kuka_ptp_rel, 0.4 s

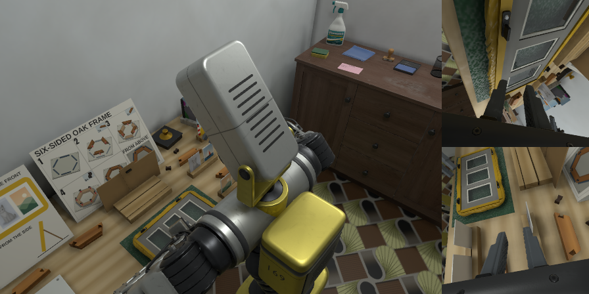R joints 45 38 -19 69 87 -104 102, 504 -267 155, -4 69 -72, 100 2 -3, 24. L joints 38 48 -91 137 -4 -56 4, 304 28 69, 54 -54 -64, 79 5 62, 26. Torso joints 444. Base. Camera -233 399 1014, 52 -52 -67, -72 -69 -3

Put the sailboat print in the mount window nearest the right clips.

R: PTP_REL {A1 7.53, A2 -2.88, A3 -5.40, A4 -13.75, A5 -6.89, A6 0.27, A7 -7.95}
L: PTP_REL {A1 2.22, A2 0.26, A3 1.31, A4 3.42, A5 3.77, A6 -3.13, A7 -1.07}
